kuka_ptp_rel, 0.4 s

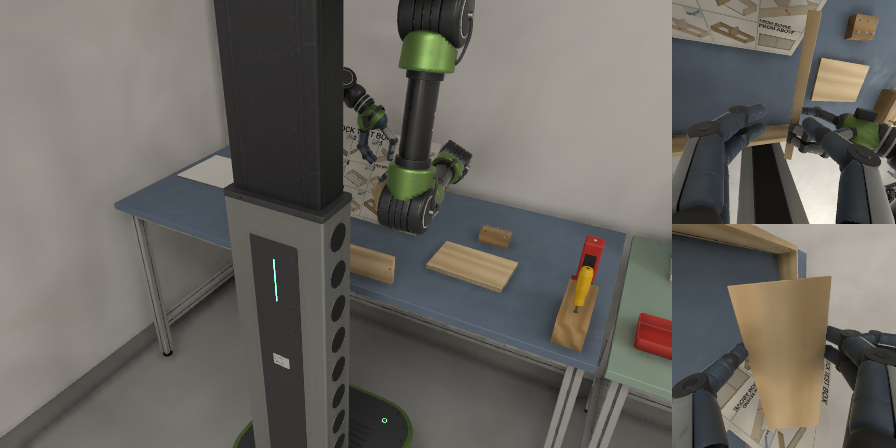R joints -3 -20 113 27 -88 -84, 345 -29 199, 6 92 -39, -1 39 92, 78, tips 0 -46 145, 12 49 146, -12 49 146. L joints -11 -7 123 55 -96 118, 390 29 284, 0 -28 -96, 0 -96 28, 40, tips 0 29 145, 12 -28 147, -12 -28 147. Torso joints 757. Base. Camera -930 -599 905, 74 44 -50, 51 -86 -1

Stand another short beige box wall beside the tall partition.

R: PTP_REL {A1 -1.27, A2 0.09, A3 -1.37, A4 1.18, A5 0.94, A6 0.31}
R: GRIP(62.9)
L: GRIP(39.6)
